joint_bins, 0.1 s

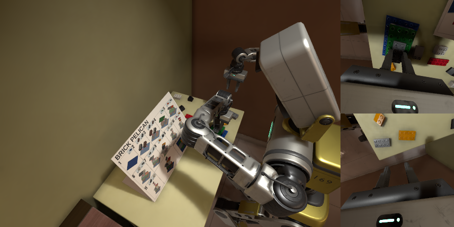R joints 102 86 -92 123 -84 98 -47, 329 -360 155, 0 0 -100, 100 -9 0, 40. L joints 98 -10 -103 89 -82 76 1, 323 -127 72, 0 0 -100, 99 -10 0, 24. Torso joints 301. Base. Camera 194 496 851, 38 -56 -73, -87 -49 -8

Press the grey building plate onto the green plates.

128 128 128 127 128 128 128 92 126 127 126 127 127 127 128 0 128 128 128 128
